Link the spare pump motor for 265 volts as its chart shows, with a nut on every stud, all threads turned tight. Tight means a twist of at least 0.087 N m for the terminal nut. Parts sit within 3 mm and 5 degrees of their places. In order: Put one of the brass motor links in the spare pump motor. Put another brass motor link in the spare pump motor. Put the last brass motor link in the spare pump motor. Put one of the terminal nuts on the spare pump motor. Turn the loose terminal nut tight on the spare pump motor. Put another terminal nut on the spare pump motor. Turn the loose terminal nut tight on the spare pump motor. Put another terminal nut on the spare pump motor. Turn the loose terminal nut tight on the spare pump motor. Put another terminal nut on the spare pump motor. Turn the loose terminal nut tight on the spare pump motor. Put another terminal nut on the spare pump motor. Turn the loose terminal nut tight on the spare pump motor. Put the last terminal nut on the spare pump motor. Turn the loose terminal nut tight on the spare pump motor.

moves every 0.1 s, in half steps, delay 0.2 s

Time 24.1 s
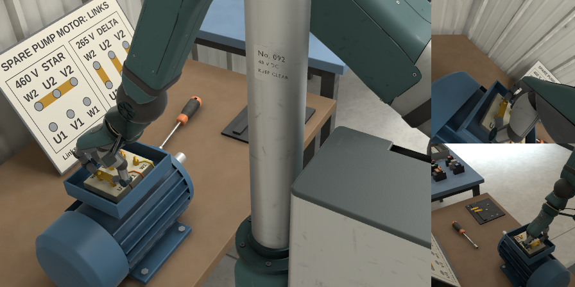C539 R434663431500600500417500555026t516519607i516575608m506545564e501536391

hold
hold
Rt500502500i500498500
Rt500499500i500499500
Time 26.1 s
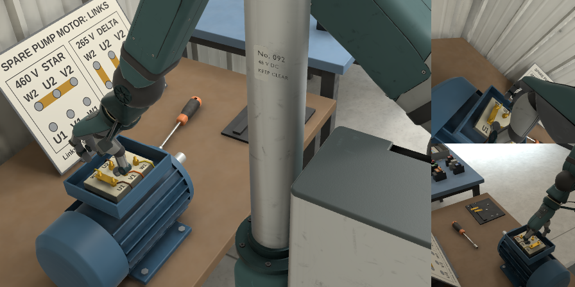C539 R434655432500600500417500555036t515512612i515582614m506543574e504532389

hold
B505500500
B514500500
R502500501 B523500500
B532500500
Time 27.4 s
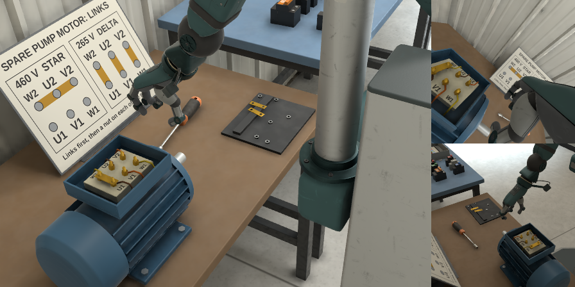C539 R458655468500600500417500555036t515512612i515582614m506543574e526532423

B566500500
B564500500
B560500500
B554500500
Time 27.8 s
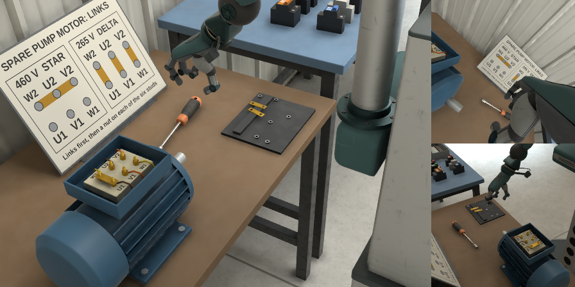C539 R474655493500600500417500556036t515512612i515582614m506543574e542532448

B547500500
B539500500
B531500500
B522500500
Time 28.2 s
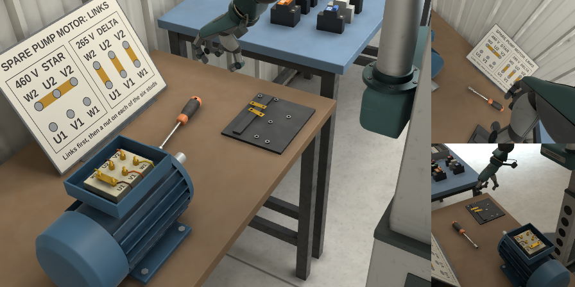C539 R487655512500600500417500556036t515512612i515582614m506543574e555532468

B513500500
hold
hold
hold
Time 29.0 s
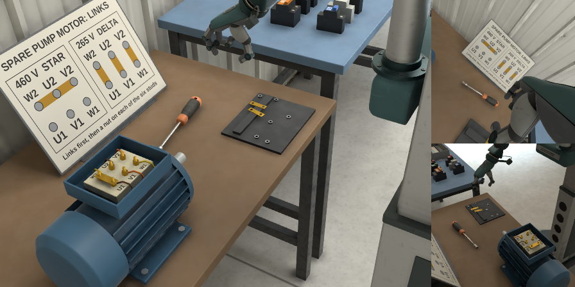C539 R491655519500600500417500556036t515512612i515582614m506543574e561532477

R511502514500504500500t500503497i500498497
R522508529500508500500t500506499i500494499m500500499
R531522540500510500500t501503496i501497495m500500501
R537536547500512500500t500505500i500495499m500500499
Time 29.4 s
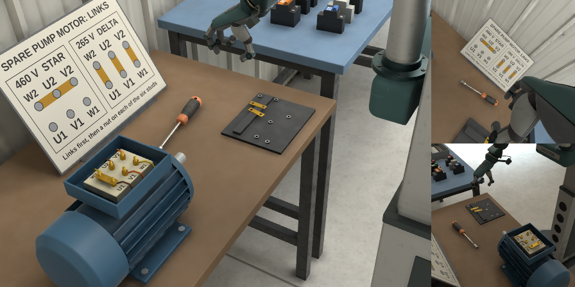C539 R492655521500600500418500557034t515513611i515581612m506543574e561532477

R537556547500514500500t501511498i502490497m500500497
R536574545499512502500t500501500i500499499m500500499
R530584539500510500500t501504498i501496497m500500498
R525586535500508500500t500493499i499507499m500500502
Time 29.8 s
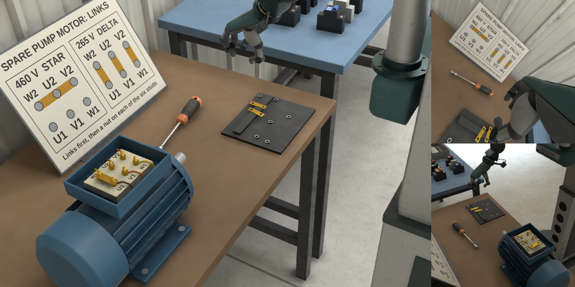C539 R500665530500600499424500564022t516521609i516572610m506544572e561537484

R525588530502508501500
R524588528501508503500t500494499
R518584522500506500500
R511576514500504500500
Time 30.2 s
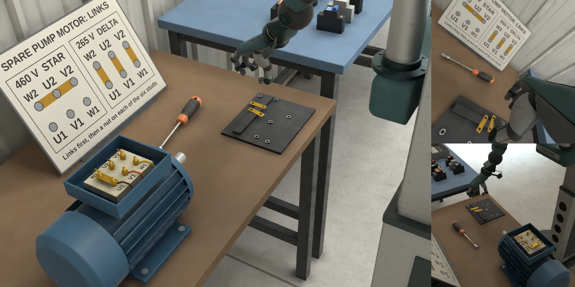C539 R505684537500600499428500569029t516517608i516577608m506543574e557551493

R505560507
R504542502
R502522501
hold
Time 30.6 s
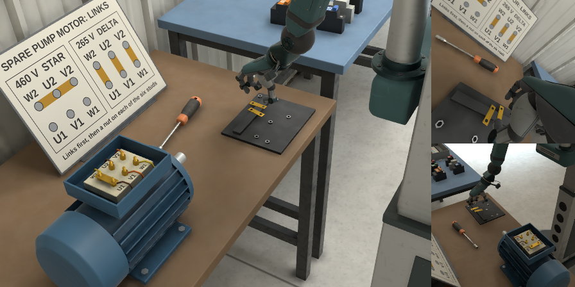C539 R507700540500600499430501571031t516515607i516578608m506543574e555565499

hold
hold
hold
R501512498
R499524497502498501500
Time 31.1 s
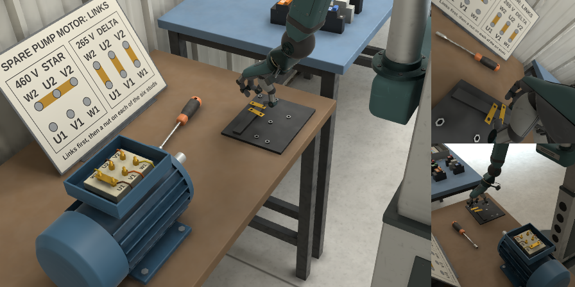C539 R507701540499600499430500571031t516515607i516578608m506543574e554567499

R497530496
R497528496501498498500
R499524497
R499518497
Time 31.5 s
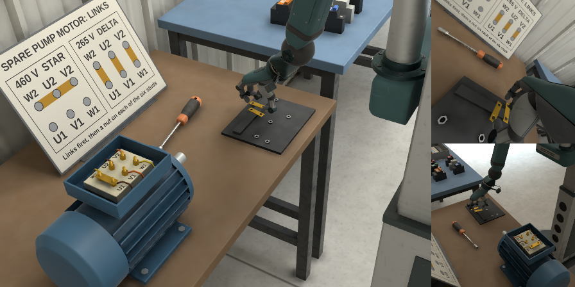C539 R507707540499600500429500570031t516515607i516578608m506543574e553571500

R501514498500500500500
R500506500
hold
Rt500505499i500495499
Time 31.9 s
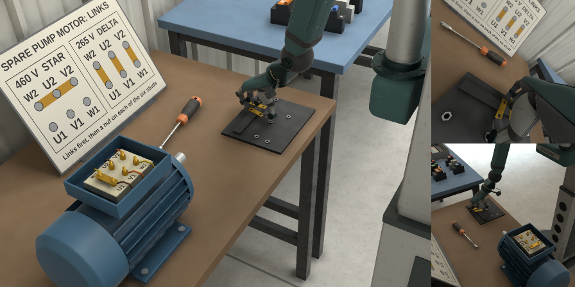C539 R507710539500600500429500570031t516515607i516578608m506543574e553575500

hold
hold
R500500500t500503500i500498500
Rt500501500
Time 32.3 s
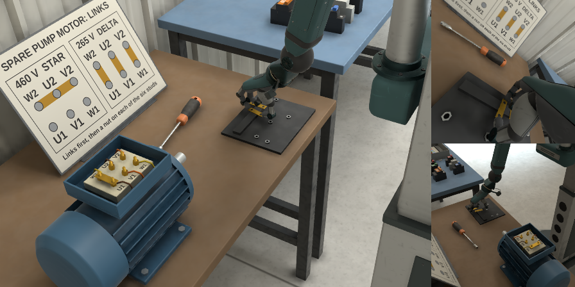C539 R507710539500600500429500570026t516518607i516575607m506543574e553575500

Rt500503499i500496499m500500497
hold
Ri501496499m500500497
Rt500504499m500500497
Rm500500497
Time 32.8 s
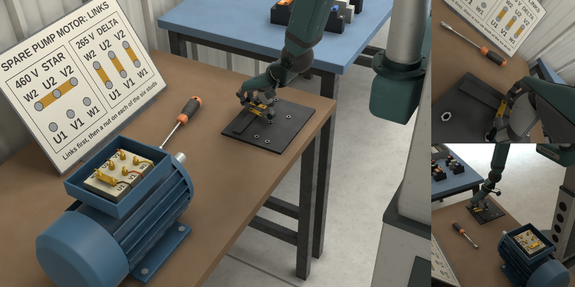C539 R507710539500600500429500570026t516518607i516575608m506544572e553575500

Rm500500497
hold
R500492500m500500497
R501480498
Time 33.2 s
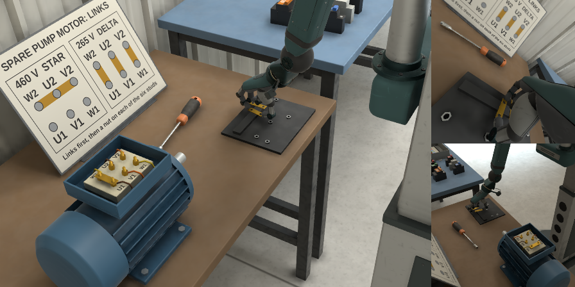C539 R507710539500600500429500570026t516518607i517575608m506544568e553575500

R499462497
R496446494500498500500m500501498
R490426488500496500500
R487414482500496500500
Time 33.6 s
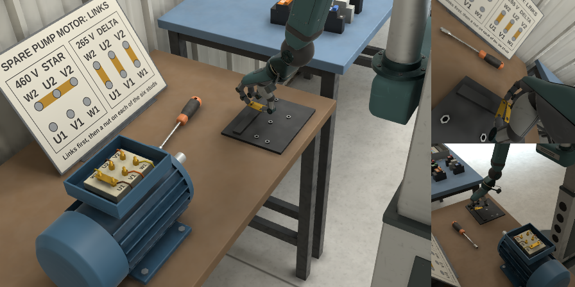C539 R507704539500600500428500570026t516518607i517575608m506544566e553571500

R482406478500494500500
R479406474500494500500
R476406472500494500500
R475408470498492499500
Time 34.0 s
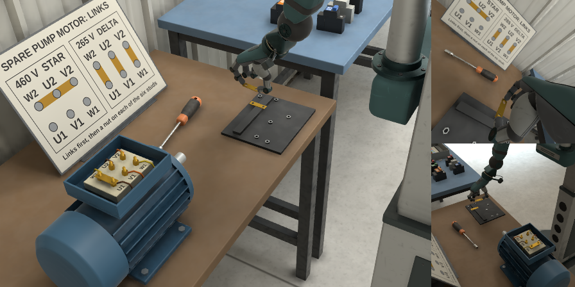C539 R503685535499600500426499567026t516518607i517575608m506545564e555555494

R474408467498492499500
R471412463500490500500
R468430457500490500500
R463448453498488499500
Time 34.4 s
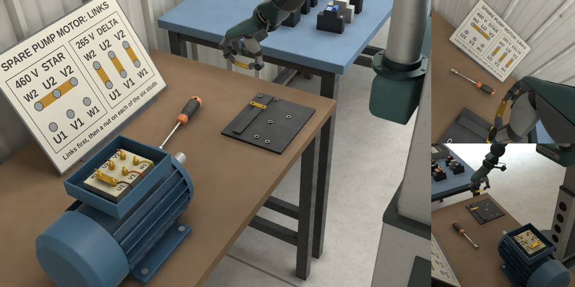C539 R498665528499600500422499563026t516518607i517575608m506545564e559540485

R464474455498488499500
R469492463500490500500
R480500477
hold
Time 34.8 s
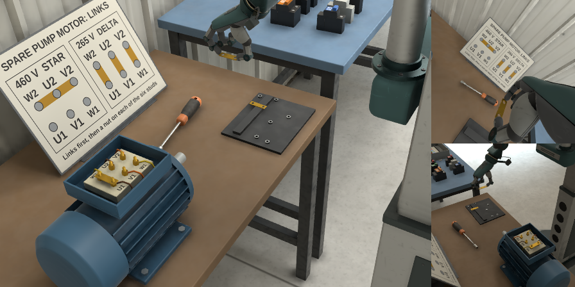C539 R491656519500600500417500556026t516518607i517575608m506545564e561532478

R499500497
hold
hold
B495500500
B485500500
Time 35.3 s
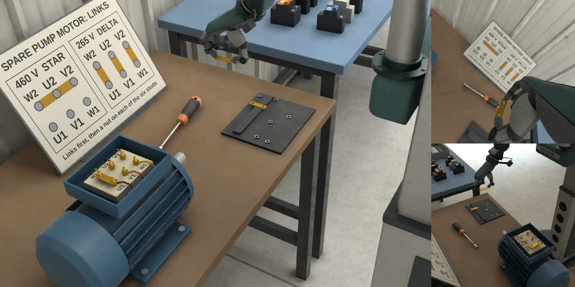C539 R489656517500600500416500555026t516518607i517575608m506545564e560533476

B475500500
B465500500
B456500500
B449500500
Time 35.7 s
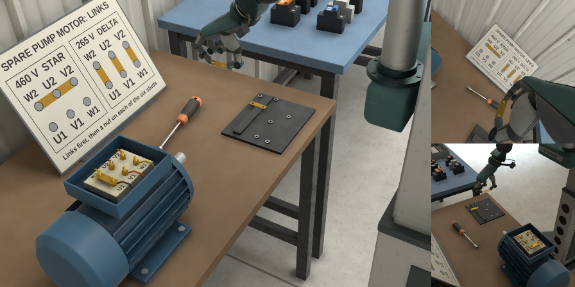C539 R485656511500600500416500555026t516518607i517575608m506545564e556533471

B443500501
B438500501
B435500500
B433500500
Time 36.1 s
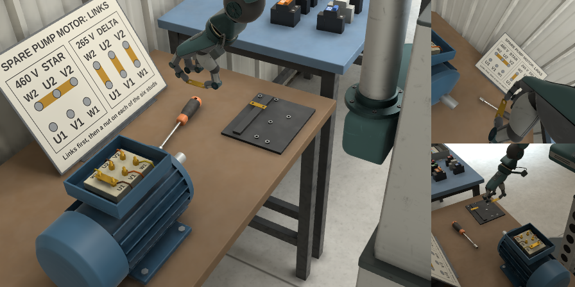C539 R472656491500600500416500555026t516518607i517575608m506545564e544533453

B433500501
B434500501
B438500500
B443500500
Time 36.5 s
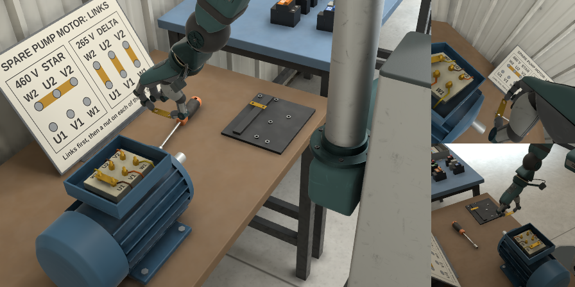C539 R456656466500600500416500554026t516518607i517575608m506545564e529533429

B450500500
B457500500
Rt501504499i500496499 B465500500
B475500500
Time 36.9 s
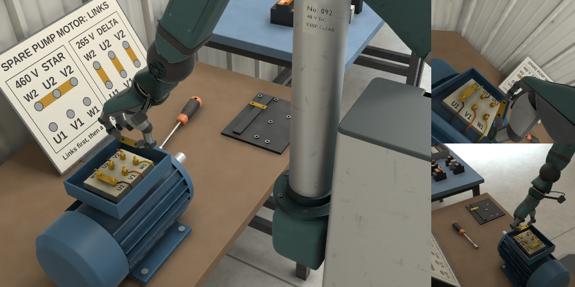C539 R443656446500600500416500554026t516518607i517575608m506545564e515533407

B486500500
hold
hold
hold
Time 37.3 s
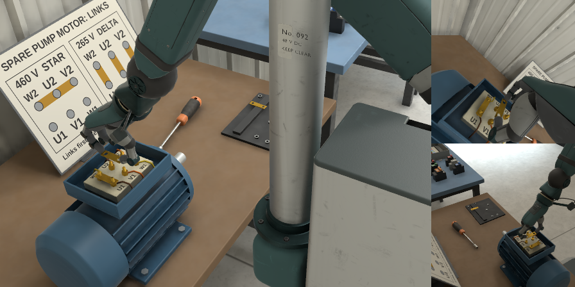C539 R438656438500600500416500554026t517518607i516575608m506545564e508533398

hold
R503508499501498498500
R506518501
R504520500503498499500
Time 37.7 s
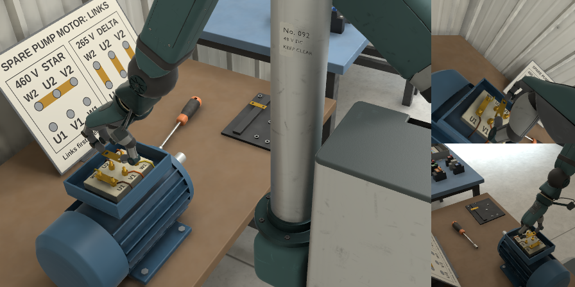C539 R438656439500600500416500554026t517518607i516575608m506545564e508533398

R501516498503496499500
R501510498
R500510500
R500510500
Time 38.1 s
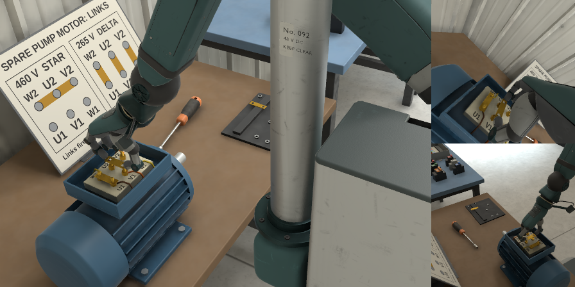C539 R439660439501600501415500552026t517518607i516575608m506545564e507535399

R500510500
R500508500
R500508500
hold
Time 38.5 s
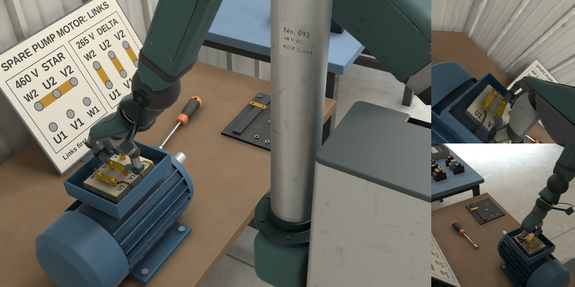C539 R439662439501600501415500552026t517518607i516575608m506545564e506536399

R501502498
hold
hold
Rt500503499i500497499
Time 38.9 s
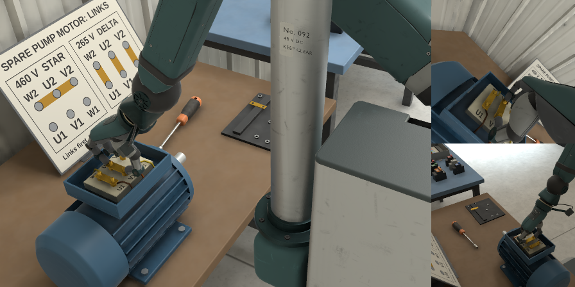C539 R439663439501600501415500552026t517519607i516575608m506545564e506537400

R500498500t500501500i500499500
R500486500t499499500i500501500
R500472500t499497501i499503500
R500462500t499495503i499506503
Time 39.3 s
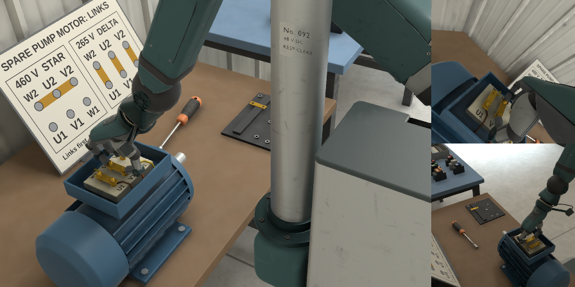C539 R439663439501600501415500552026t517519607i516575608m506545564e506537400

R500460500t499495504i499506505m500499504
R502474501i499504505m500500506
Rt500497503m500500506
R500498500m500500506
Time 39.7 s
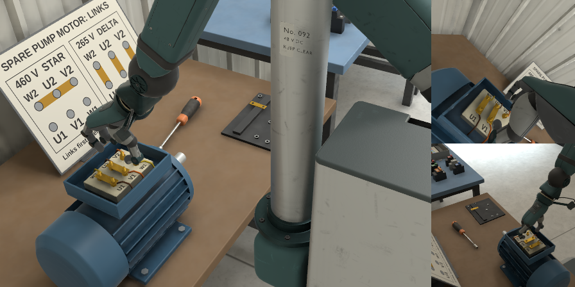C539 R438655439501600502415500552034t515514610i515581612m506544566e509532398

hold
Rm500499503
hold
Rm500500501 B502500500
B508500500
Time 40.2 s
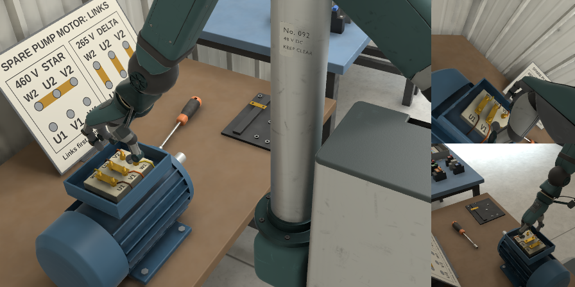C539 R439655439501600502415500552037t516511612i515582613m506544573e509532397

B516500500
B525500500
B534500500
B541500500
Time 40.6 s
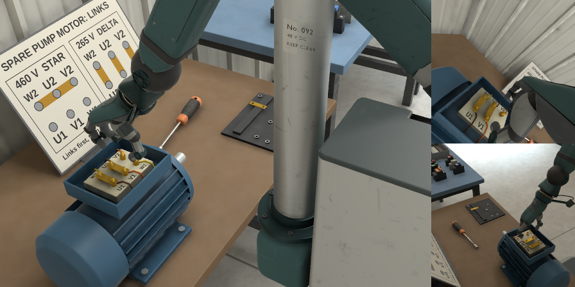C539 R440655441501600502415500552036t516511612i515582613m506544574e511532400

B548500500
B554500500
B559500500
B563500500
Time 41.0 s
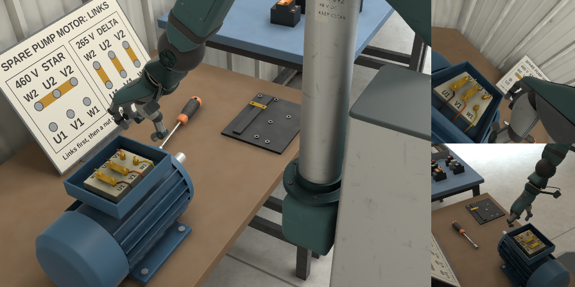C539 R450655456501600502415500552037t516511612i515582613m506544574e521532415

B566500500
B569500500
B570500500
B570500500
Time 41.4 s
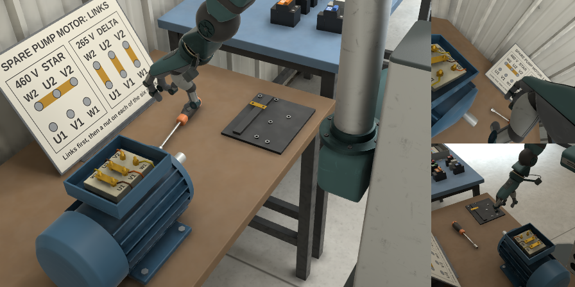C539 R465655479501600502415500552037t516511612i515582613m506544574e535532438

B568500499
B566500499
B562500500
B558500500
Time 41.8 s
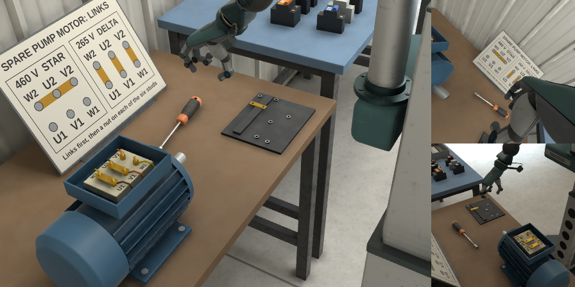C539 R481655505501600501415500552037t516511612i515582613m506544574e552532463

B553500500
B547500500
B540500500
B532500500
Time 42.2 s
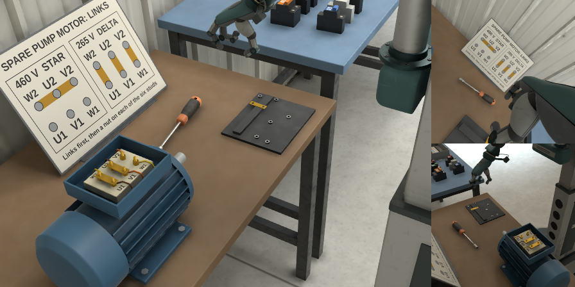C539 R495655526501600501415500552037t516511612i515582613m506544574e566532485

B524500500
B516500500
hold
hold
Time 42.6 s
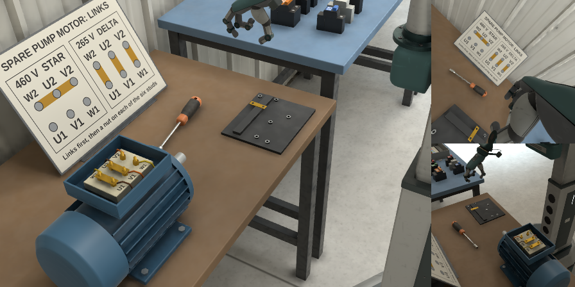C539 R504655539501600501415500552037t516511612i515582613m506544574e574532497

hold
hold
hold
hold
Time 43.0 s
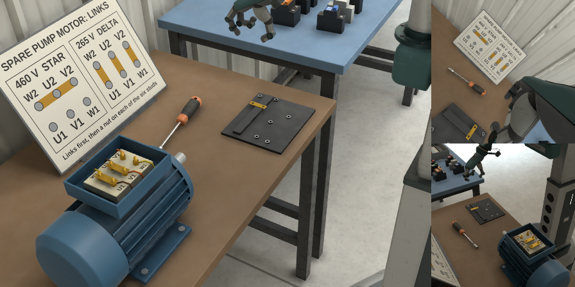C539 R504655540501600502415500552037t516511612i515582613m506544574e575532499

hold
hold
hold
R506512510500502500500t500503497i501498498
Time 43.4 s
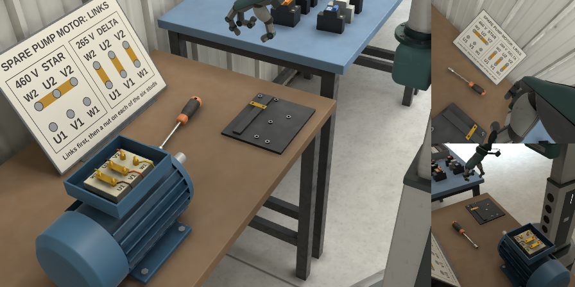C539 R504655540501600502415500552037t516511612i515582613m506544574e575532499

R513528520500506500500t500507499i501494499m500500499
R513548522499506502500t500503496i501497495m500500501
R513568520499506502500t500505500i500495499m500500499
R510586516500506500500t500511498i501490497m500500497
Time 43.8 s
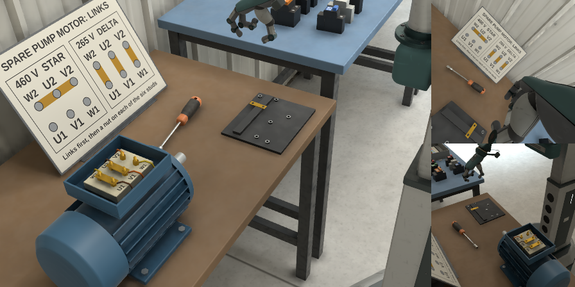C539 R506658542501600501416500554033t516514611i515580612m506544574e574533500

R509596513500504500500t500500501i500499500m500500499
R509598513500504500500t501504499i501496497m500500498
R507596512499504502500t500493498i499507498m500500502
R506590510499504502500m500500502
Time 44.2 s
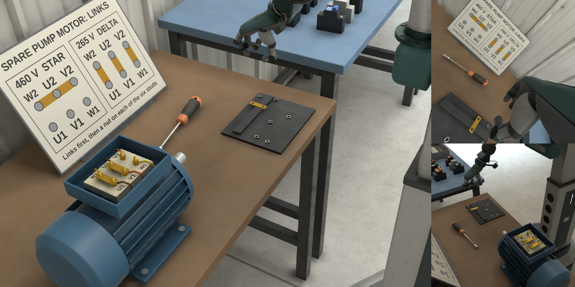C539 R508675546501600501418500557021t515522609i516572609m506544572e568546507

R506580505
R504562502
R502546501
R500524500
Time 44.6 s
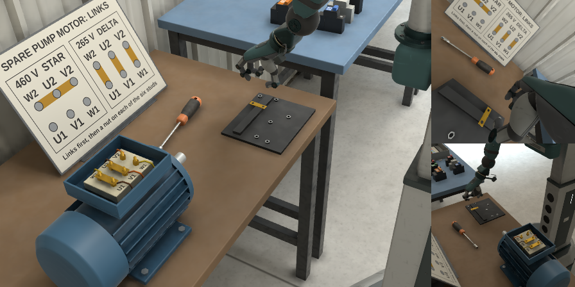C539 R509695548500600500420500559030t516516608i516578608m506544574e563562513

hold
hold
hold
hold
R498512499
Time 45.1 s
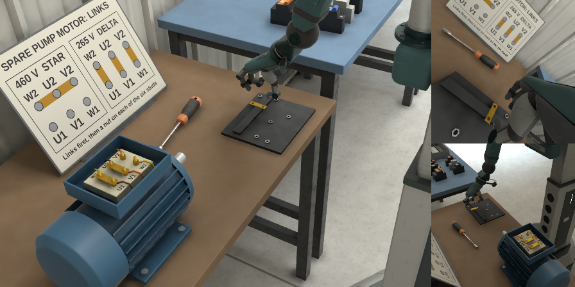C539 R509701548500600500420500559031t516515607i516578608m506544574e561567514

R497524496500498500500
R498530495
R499528497500498500500
R499524497
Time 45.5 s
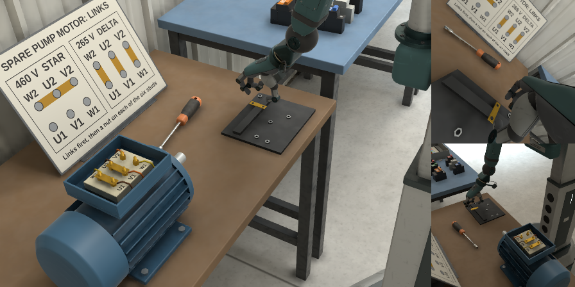C539 R509705547500600500419500559031t516515607i516578608m506544574e561570514

R500518500
R500512500
R500506500
hold
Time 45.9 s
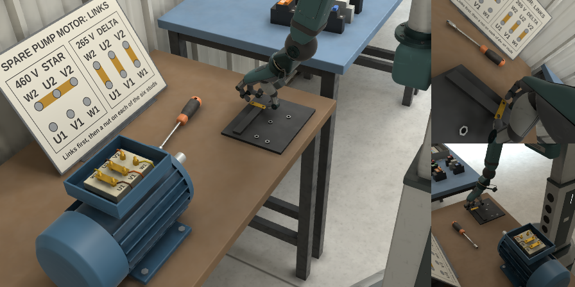C539 R508710547501600500419500558031t516515607i516578608m506544574e560575514

hold
Rt501503499i501495500
Rt501504499
Ri501495500
Rt501505500i501495500
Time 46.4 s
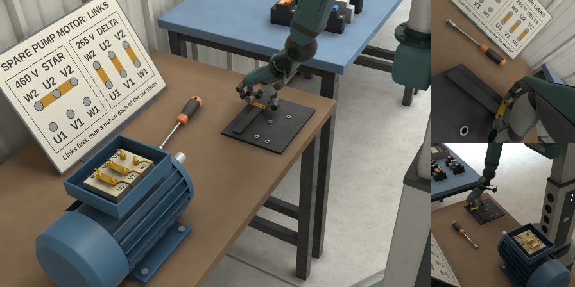C539 R508710547500600500419500558029t516517607i516576608m506544574e560576514

Rt500502500i500498500
Rt500504499i500496499m500500497
hold
Rt500505499m500500497
Ri501495498m500500497
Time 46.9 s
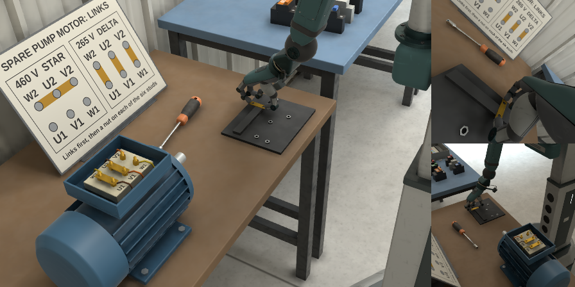C539 R508710547500600500419500558026t516518607i516575608m506544573e560575514

R500502500
Rm500500497
R500500500
R500492500m500500497
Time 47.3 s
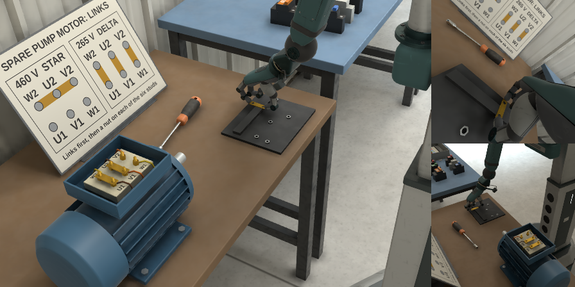C539 R508710547500600500419500558026t516518607i516575608m506544569e560576514

R500480500
R500462500m500500497
R500444500
R497424496500498500500
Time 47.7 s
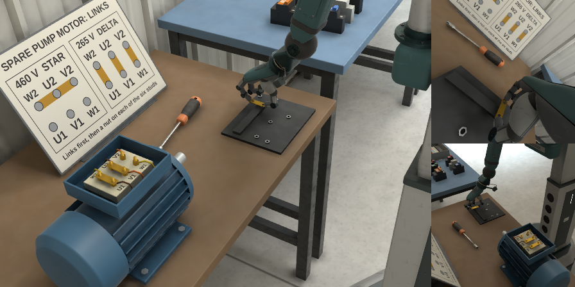C539 R508707547500600500419500558026t516518607i517575608m506544566e560574514

R496408494
R495400491500498500500
R494398490
R494398490498498499500
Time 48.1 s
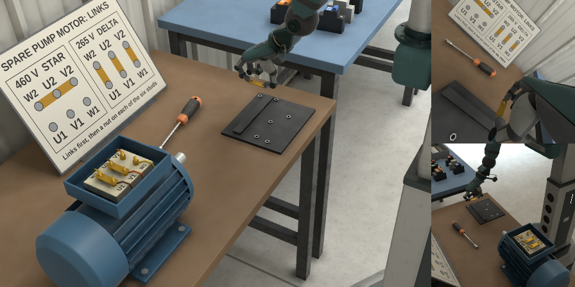C539 R508690546500600501418500558026t516518607i517575608m506544565e563560511

R494398490
R492406489500496500500
R491418487
R488440483498496499500
